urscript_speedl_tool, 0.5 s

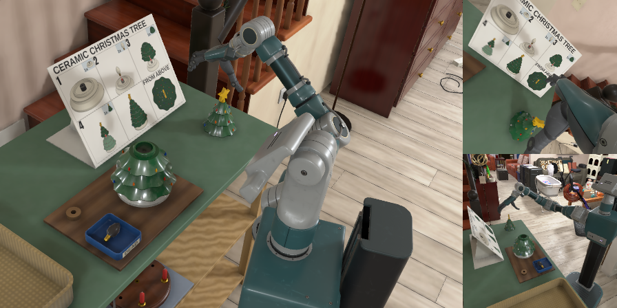R 52 882 1331, 1 100 1, -85 1 53, 96, tips 15 -36 106, 21 129 107, 4 130 108, -13 131 104, -31 125 83. Camera 1075, 7 65 76, 99 -11 0

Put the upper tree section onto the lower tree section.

speedl(in_tool([-0.074, 0.002, -0.001, 0.00, 0.01, 0.00]), a=5)
rq_move(0)
set_thumb([0.000, 0.000, 0.000])
set_index([0.000, 0.000, 0.000])
set_middle([0.000, 0.000, 0.000])
set_ring([0.000, 0.000, 0.000])
set_little([0.000, 0.000, 0.000])
